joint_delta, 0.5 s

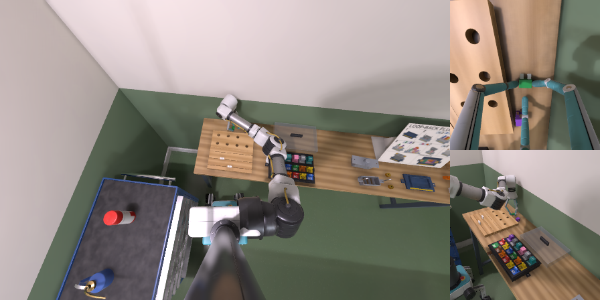R joints 59 13 -71 71 53 -98 93, 635 -85 8, -4 -16 -99, 76 -65 8, 36, tips 0 -23 199, 22 13 199, -22 13 199. Torso joints 467. Base. Camera 34 -5 1110, 36 0 -93, -1 -100 0

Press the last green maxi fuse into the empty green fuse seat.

R500499498497499501499478t500505499i495496499m505497499 B500500500
